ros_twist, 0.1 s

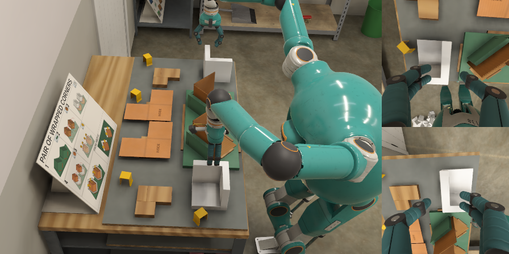R 347 -585 185, 0 -1 -100, -99 16 0, 55, tips 0 -37 145, 12 36 147, -12 35 147. L 444 47 182, 0 -1 -100, -16 -99 1, 55, tips 0 37 145, 12 -35 147, -12 -35 146. Base. Camera 687 930 1228, -13 -69 -71, -99 15 4

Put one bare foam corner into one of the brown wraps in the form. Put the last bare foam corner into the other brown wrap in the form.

right_twist: {linear: {x: 0.002, y: 0.002, z: -0.066}, angular: {x: 0.00, y: 0.00, z: 0.00}}
right_gripper: {position: 0.039}
right_thumb: {thumb_x: 0.000, thumb_y: 0.060, thumb_z: 0.000}
right_index: {index_x: 0.000, index_y: -0.061, index_z: 0.000}
right_middle: {middle_x: 0.000, middle_y: -0.062, middle_z: 0.000}
left_twist: {linear: {x: 0.000, y: 0.000, z: -0.064}, angular: {x: 0.00, y: 0.00, z: 0.00}}
left_gripper: {position: 0.040}
left_thumb: {thumb_x: 0.000, thumb_y: -0.060, thumb_z: 0.000}
left_index: {index_x: 0.000, index_y: 0.061, index_z: 0.000}
left_middle: {middle_x: 0.000, middle_y: 0.061, middle_z: 0.000}
cmd_vel: {linear: {x: 0.000, y: 0.000}, angular: {z: 0.00}}
